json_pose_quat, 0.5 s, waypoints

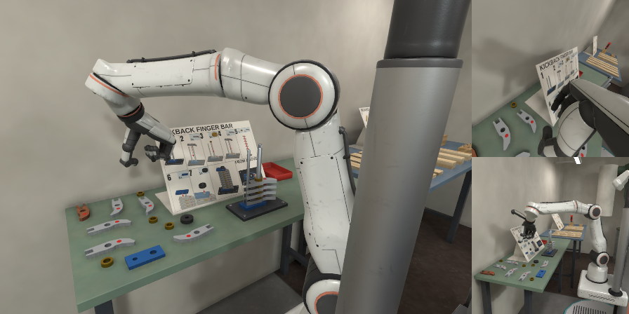R 617 200 190, 29 15 -95, 31 -95 -5, 26, tips 24 34 154, 23 99 156, 9 62 105, -14 57 94, -30 55 85. Base. Camera -156 380 451, 79 -53 -30, -55 -84 2
{"arm": {"position": [0.617, 0.200, 0.190], "rotation": [0.050, -0.974, -0.153, -0.158], "gripper": 0.026, "thumb": [0.024, 0.034, 0.154], "index": [0.023, 0.099, 0.156], "middle": [0.009, 0.062, 0.105], "ring": [-0.014, 0.057, 0.094], "little": [-0.030, 0.055, 0.085]}, "base": [0.000, 0.000, 0.000]}

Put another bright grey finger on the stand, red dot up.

{"arm": {"position": [0.723, 0.286, 0.087], "rotation": [0.028, -0.985, 0.027, -0.166], "index": [0.024, 0.100, 0.156], "little": [-0.030, 0.056, 0.084]}}
